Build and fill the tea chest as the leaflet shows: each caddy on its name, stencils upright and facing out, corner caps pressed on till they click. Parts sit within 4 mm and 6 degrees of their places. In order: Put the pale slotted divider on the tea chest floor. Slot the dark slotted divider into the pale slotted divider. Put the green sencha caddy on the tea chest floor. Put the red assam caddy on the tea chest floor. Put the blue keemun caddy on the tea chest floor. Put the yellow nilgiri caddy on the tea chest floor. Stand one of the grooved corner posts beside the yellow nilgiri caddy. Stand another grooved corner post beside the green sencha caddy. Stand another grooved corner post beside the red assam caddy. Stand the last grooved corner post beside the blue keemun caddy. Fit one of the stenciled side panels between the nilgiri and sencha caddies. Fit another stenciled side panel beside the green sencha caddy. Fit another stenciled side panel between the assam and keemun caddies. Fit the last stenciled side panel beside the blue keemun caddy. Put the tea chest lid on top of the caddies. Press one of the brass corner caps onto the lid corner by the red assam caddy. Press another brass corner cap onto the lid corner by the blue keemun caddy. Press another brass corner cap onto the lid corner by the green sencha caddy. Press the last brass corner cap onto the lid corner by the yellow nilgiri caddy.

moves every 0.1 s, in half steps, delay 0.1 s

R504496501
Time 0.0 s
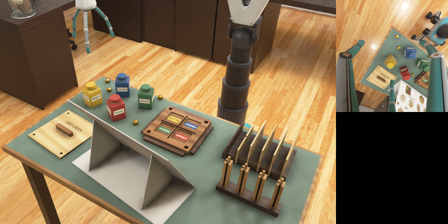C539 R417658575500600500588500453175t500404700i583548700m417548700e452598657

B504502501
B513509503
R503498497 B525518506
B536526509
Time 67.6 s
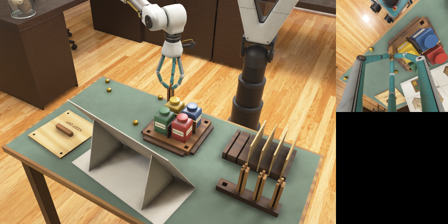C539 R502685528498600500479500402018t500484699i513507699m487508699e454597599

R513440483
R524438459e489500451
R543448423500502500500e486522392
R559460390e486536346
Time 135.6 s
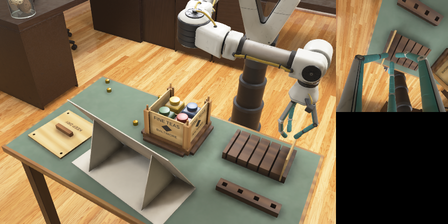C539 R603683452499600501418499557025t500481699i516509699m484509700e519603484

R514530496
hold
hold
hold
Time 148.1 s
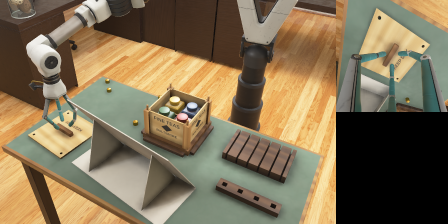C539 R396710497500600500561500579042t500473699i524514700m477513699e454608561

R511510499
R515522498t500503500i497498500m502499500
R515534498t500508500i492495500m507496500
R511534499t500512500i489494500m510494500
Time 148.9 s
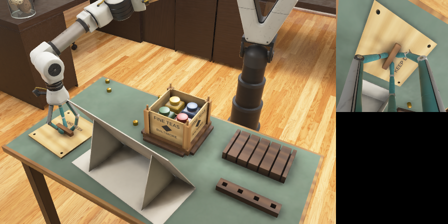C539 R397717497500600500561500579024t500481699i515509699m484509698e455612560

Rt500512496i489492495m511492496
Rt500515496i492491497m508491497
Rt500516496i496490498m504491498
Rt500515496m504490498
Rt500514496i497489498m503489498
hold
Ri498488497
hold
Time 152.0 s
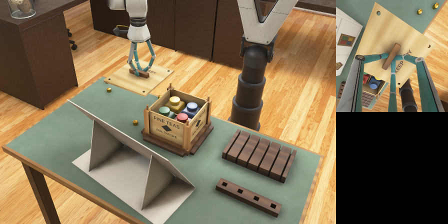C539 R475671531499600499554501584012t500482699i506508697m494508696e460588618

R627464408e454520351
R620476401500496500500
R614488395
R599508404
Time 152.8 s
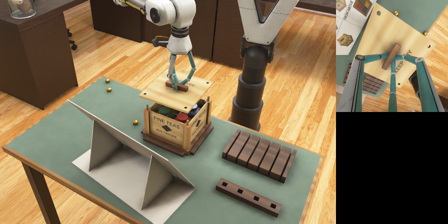C539 R510669502500600501552500586012t500482699i506508697m494508696e451596568

R504522499
R504508501
hold
hold
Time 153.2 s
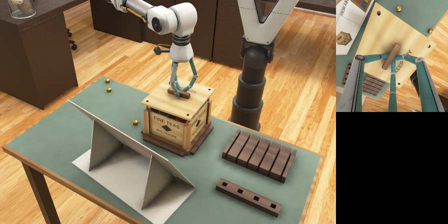C539 R511674501500600500552500586012t500482699i506508697m494508696e452599566

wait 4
R502498501
hold
hold
R504500501499500504500
R504504499498500508500
R504508499497500510500
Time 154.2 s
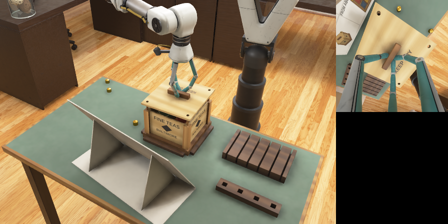C539 R511675501500600500552500585012t500482699i506508697m494508696e452599566

R504510499498500508500
R504510501
R504510501
R502510501
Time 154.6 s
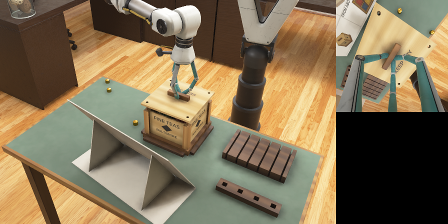C539 R511677500496600499552503586012t500482699i506508697m494508696e452600564

R502512501
R502512501
R504512501
R504510501
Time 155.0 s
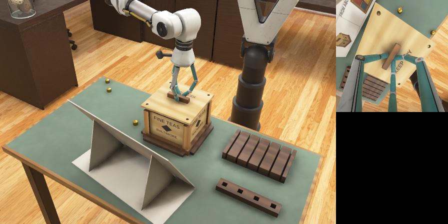C539 R510679500496600499552503586012t500482699i506508697m494508696e452601564

R504510501
R504510501
R504512501
R504510501
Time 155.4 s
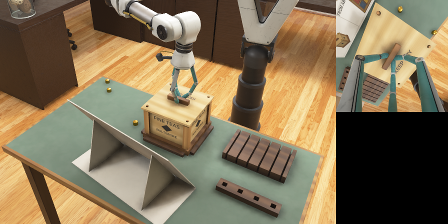C539 R511681500496600498552504586012t500482699i506508697m494508696e452601564

R502506501
hold
hold
hold
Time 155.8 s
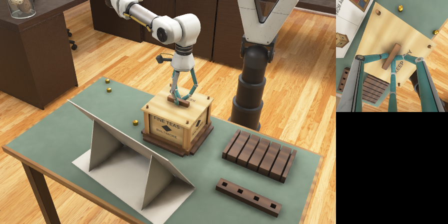C539 R511683500496600498552503586012t500482699i505508697m494508696e452602564

hold
R504498501t500509497i495494497m504495498
Rt500502499i499499499m501499499
Rt500499500i501500500m499500500
Rt500499500i502500500m498501500
Rt500498500i502501500
Rt500498500i503501500m497501500
Rt500493500i511504501m491503501
Ri512504502m488504502
Rt500497500i511503502m489503502
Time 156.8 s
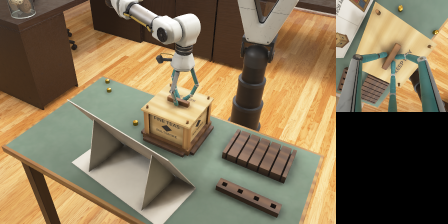C539 R511683500496600498552504586027t500475699i514512698m487511697e452602564

Rm493501502
R502492501
R502472501i502500500
R498452501i501499500
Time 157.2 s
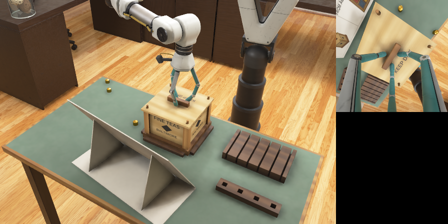C539 R511683500496600498552504586038t500474699i521513699m478513699e452602564

R482438505t500504499i495496499m506496499e493466531
R453440511t500502500i499499500m501499500
R413454521502500499500t500504499i495497498m506496498
R378472527503500497500t500499501i502501501m498501501
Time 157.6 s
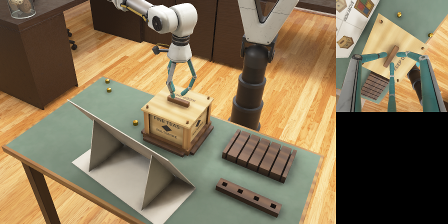C539 R506674501496600498552504586033t500476699i520511699m481511699e451598567

R355492533502500494500
R351516534m496502501
R364550530501500496500
R386584525
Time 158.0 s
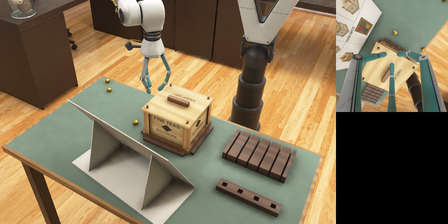C539 R482673506499600499552501586036t500475700i521512700m479512700e451595587

R413618519
R439636516500500500500
R464642510
R481630507
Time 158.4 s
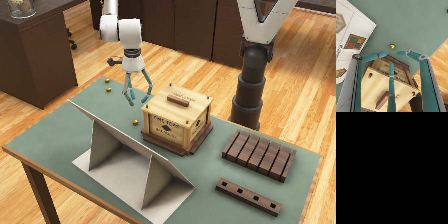C539 R468693509501600501552499586036t500475700i521512700m479512699e452597593

R493604504e499524481
R499572502e499514483
R502538501
hold
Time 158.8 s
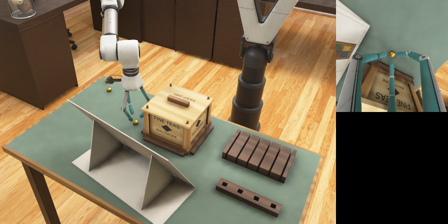C539 R466710510500600501552499586036t500475700i521512700m479512699e452601590

hold
hold
R506512502
R508528502t500503500i497499500m503499500
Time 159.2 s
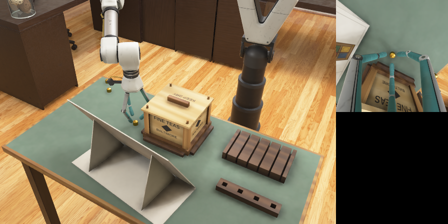C539 R466711510500600500552500586036t500475700i521512700m479512699e452601589

R508536502t500509500i492496500m507496500
R506532502t500504500i498499500m502499500
R504520501t500505498i493496498m507496498
Rt500503500i498498500m502499500
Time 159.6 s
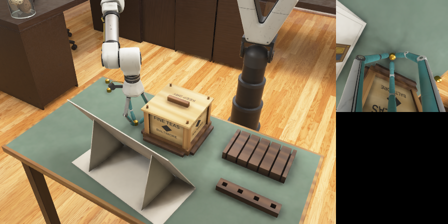C539 R466717510500600500552500586025t500482700i516510700m483510699e452603588

R502500501t500504500i496498500m503498500
Rt500498501i502501501m502499501
Rt500501500i499499500m501500500
Rt500506498i493496497m506497498
Rt500510497i488493496m510494496
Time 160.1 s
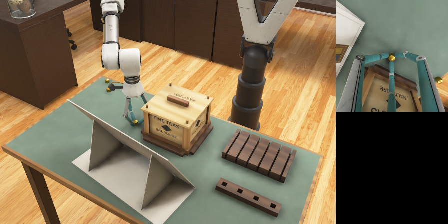C539 R466718510500600500552500586020t500483700i515508700m487508700e452604587

Rt500507498i490494497m508495497
Rt500507498i489493496m510495496
hold
Rt500508497
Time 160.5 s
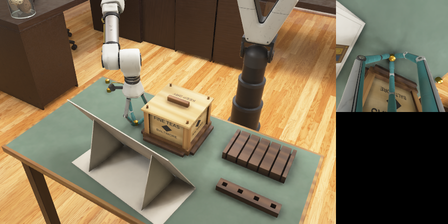C539 R466718510500600500552500586016t500485699i513508699m487507699e452604587

hold
hold
R504474501
R504448501t500507498i488492495m510495496
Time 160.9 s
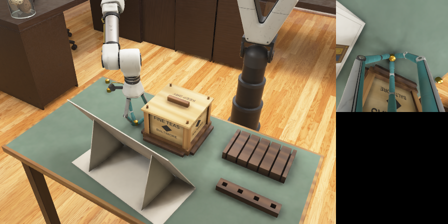C539 R466718510500600500552500586016t500486698i513508699m488507699e452604587

R507408498
R512380495
R518358487m511495496
R528352481t500508498
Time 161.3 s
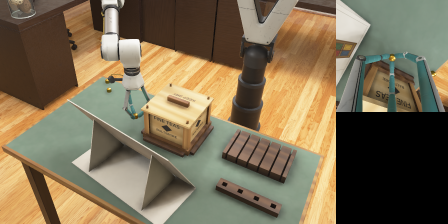C539 R467706509500600500552500586016t500486699i513508699m488507698e452600591

R541354472t500509497i486491494m512495495
R555360462t500511497i484491494m514494495
R571374448e491484443
R588390434e490488418
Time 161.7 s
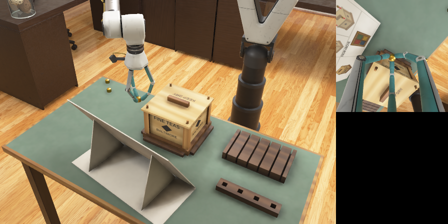C539 R472682505500600499552500586016t500486699i513507699m488507698e452596591

R601414423e494492390
R612436414e499494373
R620456410
R622468408
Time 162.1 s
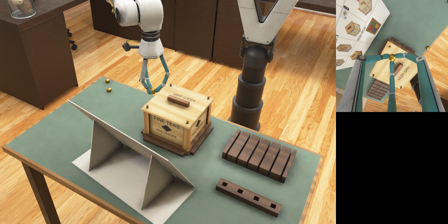C539 R488666493500600500552500586016t500486699i513508699m488507698e451594573

R622480410
R617490413
R598508428
R576524445
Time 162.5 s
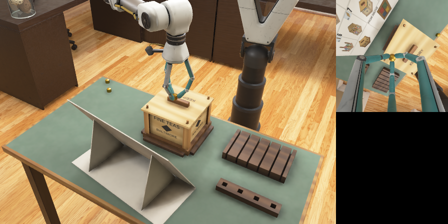C539 R507662478500600501552500586016t500486699i513508699m488507698e455595548

R544536469
R522540488
R507530498
hold
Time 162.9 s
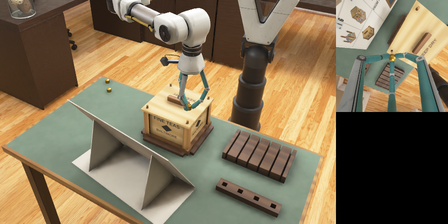C539 R517668470500600501552500586016t500486699i513508699m488507698e459598537

hold
hold
hold
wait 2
Rt500510497i484490493m514495496
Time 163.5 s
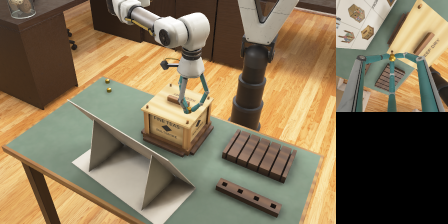C539 R517670470500600500552500586016t500486699i513508699m488507698e459599537

hold
hold
R502518501e499502504
R502538499
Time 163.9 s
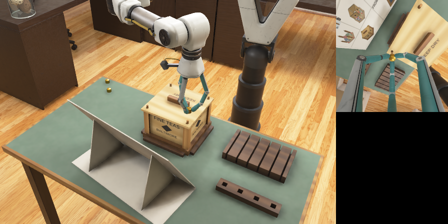C539 R517670470500600500552500586016t500486699i513508699m488508699e459599537

R502550501
R502546501
R502536501
R504526501
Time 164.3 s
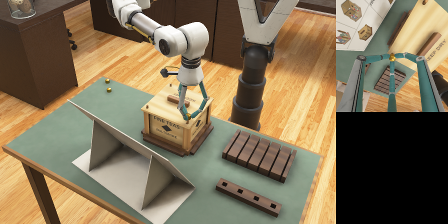C539 R517678470500600500552500586016t500486699i513508699m488508699e460601537

R504516501
hold
hold
hold
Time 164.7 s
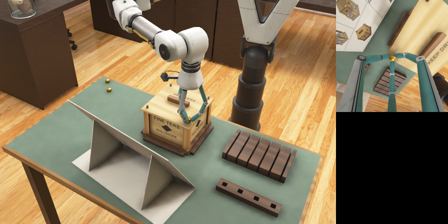C539 R517681470500600500552500586016t500486699i513508699m488508699e460603537

Rt500512496i480488491m518492493
R502502501t500518493i473484487m525488489
R502506501t500519493i472484486m526488488
R502510501i471483486
R504512501
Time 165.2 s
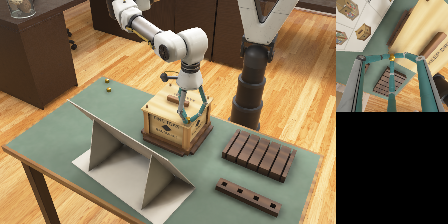C539 R517681470500600500552500586015t500487698i513508699m489507699e460603537

R503514503
R503514503
R503516503
R502520501
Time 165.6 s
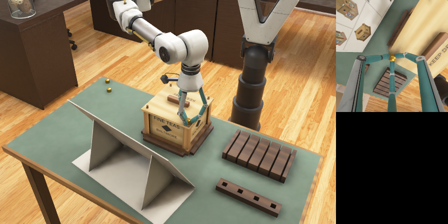C539 R517683470500600500552500586014t500487698i513508699m489507698e460604537

hold
Ri471484487m525489490
R501516502t500519492i473484487m523486489
hold
hold
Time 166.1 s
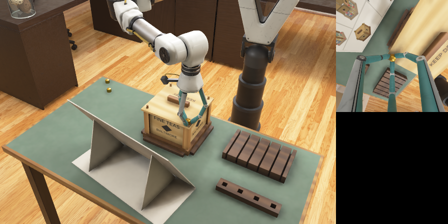C539 R517683470500600500552500586014t500488698i513508699m489507698e460604537

hold
R502504501
R504496501t500514496i479488492m518490493
R504494501t500505499i493496498m506496498
R504496501t500499500i501500500m500501500
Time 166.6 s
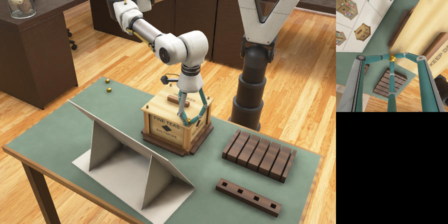C539 R517683470500600500552500586014t500487697i513508698m489506698e460604537

Rm499501500
Rt500499500i501501500m499501500
Rt500499500i501501500m499500500
hold
Rt500499499
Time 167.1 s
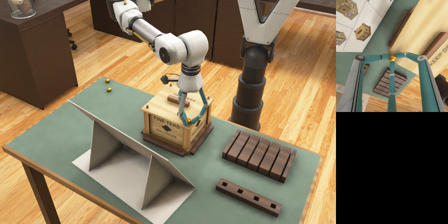C539 R517683470500600500552500586020t500484698i516510699m487508698e460604537

R504494501t500499500i501500500m499501500
R504476501t500495501i504502500m495503500
R501456502t500494502m494504501
R497442518t500494501i503502500m494503501
R491440539
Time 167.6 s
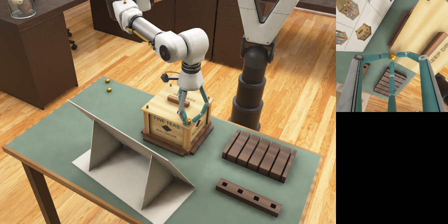C539 R517680470500600500552500586029t500480699i519511699m483510698e460603537

R480448577t500498500i501501500
R468462611
R460478638
R457490650e469480658
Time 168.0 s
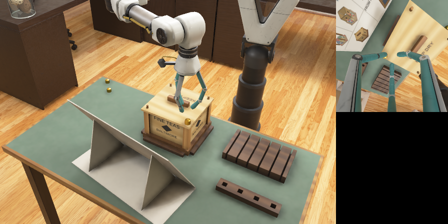C539 R514672480500600500552500586035t500476699i521512699m479512699e456599547

R458498652e478480671
R458500652e488474684
R458504652
R458508652
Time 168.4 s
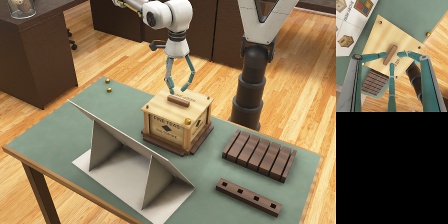C539 R506671505500600499552501586035t500476699i521512699m479512699e451596574

R459520650
R460536647
R462556639
R465578627
